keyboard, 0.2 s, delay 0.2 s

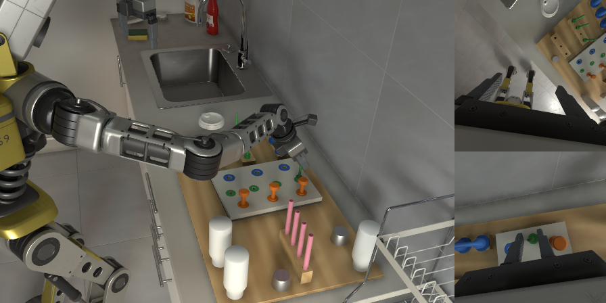R 240 849 1135, 49 85 18, 34 0 -94, 28. L -238 553 1311, 0 100 0, 77 0 -64, 110. Base. Camera 949, 1 58 81, 100 -2 0

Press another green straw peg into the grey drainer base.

R> a15 r31 s1
